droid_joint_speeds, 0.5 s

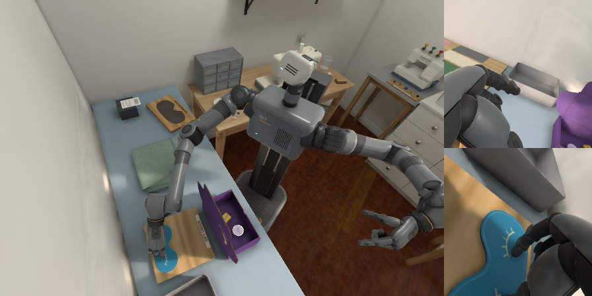R joints 57 32 -52 61 64 -47 -17, 757 -130 27, 15 -10 -98, 68 73 3, 33, tips 17 13 123, 27 79 125, 6 44 75, -13 40 67. L joints -55 61 79 120 134 -71 24, 339 445 345, 14 -79 -60, -98 -18 0, 71, tips 17 13 122, 29 -105 124, 6 -44 75, -13 -40 67. Torso joints 606. Base. Camera 842 190 1046, -53 -34 -78, -60 80 6

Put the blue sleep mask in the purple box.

[0.00, 0.01, 0.00, 0.03, -0.01, -0.01, 0.01, 0.72, 0.000, 0.010, 0.000, -0.002, -0.010, 0.000, 0.000, 0.000, 0.000, 0.000, 0.000, 0.000, 0.00, -0.01, 0.00, 0.00, 0.00, 0.00, 0.00, 0.27, 0.000, 0.000, 0.000, 0.000, 0.000, 0.000, 0.000, 0.000, 0.000, 0.000, 0.000, 0.000, 0.000, 0.000, 0.000, 0.000]
